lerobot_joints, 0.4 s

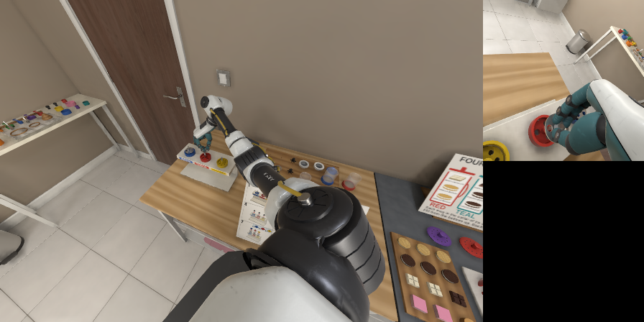R joints 47 29 59 55 -94 -63, 573 -394 218, 0 0 -100, 58 81 0, 4, tips 15 36 124, 23 53 125, 6 57 125, -10 43 56, -22 41 51. Torso joints 455. Base. Head -49 47. Camera 45 -65 757, 45 -51 -73, -75 -66 0
{"j1.pos": 47.5, "j2.pos": 29.4, "j3.pos": 59.4, "j4.pos": 55.1, "j5.pos": -93.9, "j6.pos": -62.6, "grip.pos": 5, "thumb_x.pos": 15.2, "thumb_y.pos": 35.9, "thumb_z.pos": 124.4, "index_x.pos": 23.5, "index_y.pos": 53.5, "index_z.pos": 125.0, "middle_x.pos": 5.6, "middle_y.pos": 57.1, "middle_z.pos": 125.5, "ring_x.pos": -10.0, "ring_y.pos": 42.7, "ring_z.pos": 55.9, "little_x.pos": -21.8, "little_y.pos": 41.4, "little_z.pos": 50.8, "t1.pos": 455.0, "forward.pos": 0.0, "left.pos": 0.0, "turn_left.pos": 0.0, "pan.pos": -48.9, "tilt.pos": 46.8}

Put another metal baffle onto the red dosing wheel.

{"j1.pos": 49.0, "j2.pos": 28.3, "j3.pos": 56.2, "j4.pos": 53.7, "j5.pos": -92.8, "j6.pos": -63.9, "grip.pos": 0, "thumb_x.pos": 14.7, "thumb_y.pos": 45.8, "thumb_z.pos": 121.4, "index_x.pos": 22.7, "index_y.pos": 50.3, "index_z.pos": 123.8, "middle_x.pos": 5.5, "middle_y.pos": 50.6, "middle_z.pos": 122.7, "ring_x.pos": -10.5, "ring_y.pos": 42.2, "ring_z.pos": 56.4, "little_x.pos": -21.1, "little_y.pos": 40.6, "little_z.pos": 51.4, "t1.pos": 455.0, "forward.pos": 0.1, "left.pos": 0.0, "turn_left.pos": 0.0, "pan.pos": -48.9, "tilt.pos": 46.8}
